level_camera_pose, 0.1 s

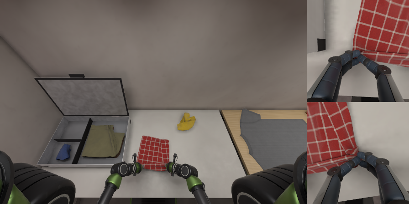R 125 951 150, 0 97 23, 98 4 -18, 0, tips 0 -2 145, 12 7 147, -12 9 144. L -115 951 150, 0 97 24, 100 0 0, 0, tips 0 8 145, 12 -3 146, -12 -3 146. Base. Head 0 52. Camera 1012, 0 79 62, 100 0 0
R531738288500597523598504482000t500500500i500500500m500500500 L471738288500597524600500500000t500500500i500500500m500500500 B500500500 E500500

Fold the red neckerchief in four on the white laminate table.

R531741291501599515597503476000t500514493i500486494m500495498 L472738291500598519600500500000t500487494i500510495m500510495
